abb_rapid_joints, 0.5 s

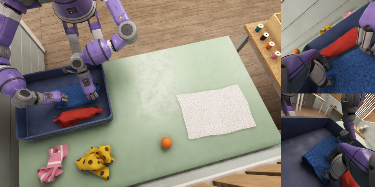R joints 88 41 -65 73 104 -78 -79, 528 -173 31, 0 0 -100, -19 98 0, 31, tips 16 25 124, 21 72 126, 4 70 125, -13 69 122. L joints 104 21 -98 101 37 -83 98, 527 1 31, 0 0 -100, -99 -16 0, 29, tips 14 -24 124, 21 -68 125, 4 -68 125, -14 -72 123. Torso joints 405. Base. Camera 981 183 1040, -36 9 -93, 24 97 1
T_ROB_R: MoveAbsJ [88.5,41.4,-65.4,72.7,104.1,-78.0,-78.9], vmax, fine, tool0;
T_ROB_R: g_MoveTo 30.7;
T_ROB_R: Set_thumb [15.9,25.0,124.1];
T_ROB_R: Set_index [21.2,71.5,125.8];
T_ROB_R: Set_middle [4.0,70.0,124.7];
T_ROB_R: Set_ring [-12.9,68.7,122.2];
T_ROB_L: MoveAbsJ [103.7,20.7,-98.4,101.4,36.6,-83.4,98.0], vmax, fine, tool0;
T_ROB_L: g_MoveTo 28.5;
T_ROB_L: Set_thumb [14.5,-24.3,124.3];
T_ROB_L: Set_index [20.9,-67.7,125.5];
T_ROB_L: Set_middle [3.9,-67.9,125.3];
T_ROB_L: Set_ring [-14.3,-72.1,122.9];
Set_torso [404.6];
Set_base [0.0,0.0,0.0];

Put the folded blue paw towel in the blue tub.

T_ROB_R: MoveAbsJ [88.4,41.5,-65.3,72.4,104.2,-78.3,-79.4], vmax, fine, tool0;
T_ROB_R: g_MoveTo 40.2;
T_ROB_R: Set_thumb [15.3,26.6,122.9];
T_ROB_R: Set_index [20.7,77.6,125.0];
T_ROB_R: Set_middle [3.9,78.7,124.6];
T_ROB_R: Set_ring [-12.7,73.7,121.3];
T_ROB_L: MoveAbsJ [103.6,20.7,-98.3,100.9,36.6,-82.9,97.6], vmax, fine, tool0;
T_ROB_L: g_MoveTo 45.0;
T_ROB_L: Set_thumb [16.1,-25.2,123.3];
T_ROB_L: Set_index [21.0,-79.6,124.7];
T_ROB_L: Set_middle [3.6,-80.5,124.2];
T_ROB_L: Set_ring [-12.3,-74.5,122.0];
Set_base [0.0,0.1,0.0];
